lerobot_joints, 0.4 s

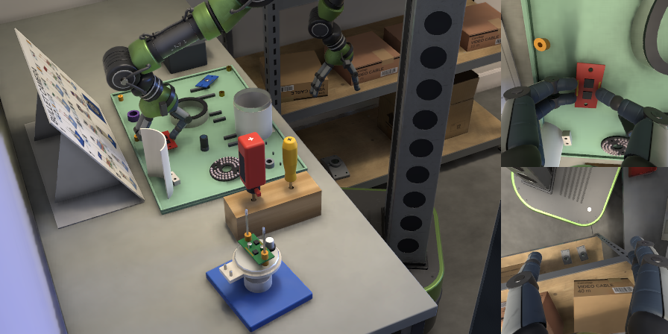R joints 20 -11 38 -22 -58 -30, 116 -246 655, 6 15 -99, 91 40 12, 126, tips 0 -75 146, 12 74 147, -12 74 147. L joints 19 30 37 9 -106 12, 513 350 880, 0 0 -100, -85 -52 0, 24, tips 0 23 129, 12 -18 130, -12 -18 130. Torso joints 839. Base. Camera 106 1667 1902, 12 -77 -63, -99 -12 -4
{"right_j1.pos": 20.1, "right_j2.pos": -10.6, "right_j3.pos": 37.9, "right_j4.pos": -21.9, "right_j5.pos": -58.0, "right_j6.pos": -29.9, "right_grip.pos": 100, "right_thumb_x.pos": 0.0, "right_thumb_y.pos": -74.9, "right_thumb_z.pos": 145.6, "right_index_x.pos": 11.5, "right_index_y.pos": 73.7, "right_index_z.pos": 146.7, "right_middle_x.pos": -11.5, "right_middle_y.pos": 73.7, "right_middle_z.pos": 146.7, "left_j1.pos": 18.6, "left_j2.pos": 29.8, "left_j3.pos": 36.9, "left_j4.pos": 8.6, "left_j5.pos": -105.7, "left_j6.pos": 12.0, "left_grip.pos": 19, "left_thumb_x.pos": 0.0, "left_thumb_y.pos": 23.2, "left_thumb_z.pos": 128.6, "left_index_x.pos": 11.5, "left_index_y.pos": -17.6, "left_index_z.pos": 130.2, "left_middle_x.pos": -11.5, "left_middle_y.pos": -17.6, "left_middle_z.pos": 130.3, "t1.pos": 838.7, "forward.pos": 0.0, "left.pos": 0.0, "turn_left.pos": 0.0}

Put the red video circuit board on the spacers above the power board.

{"right_j1.pos": 20.0, "right_j2.pos": -10.7, "right_j3.pos": 38.0, "right_j4.pos": -21.9, "right_j5.pos": -58.0, "right_j6.pos": -29.9, "right_grip.pos": 100, "right_thumb_x.pos": 0.0, "right_thumb_y.pos": -74.8, "right_thumb_z.pos": 145.6, "right_index_x.pos": 11.5, "right_index_y.pos": 73.6, "right_index_z.pos": 146.8, "right_middle_x.pos": -11.5, "right_middle_y.pos": 73.6, "right_middle_z.pos": 146.8, "left_j1.pos": 22.8, "left_j2.pos": 25.8, "left_j3.pos": 47.5, "left_j4.pos": 18.1, "left_j5.pos": -109.2, "left_j6.pos": 22.2, "left_grip.pos": 7, "left_thumb_x.pos": 0.0, "left_thumb_y.pos": 20.3, "left_thumb_z.pos": 127.6, "left_index_x.pos": 11.5, "left_index_y.pos": -15.5, "left_index_z.pos": 129.2, "left_middle_x.pos": -11.5, "left_middle_y.pos": -15.2, "left_middle_z.pos": 129.5, "t1.pos": 838.7, "forward.pos": 0.1, "left.pos": -0.1, "turn_left.pos": 0.0}
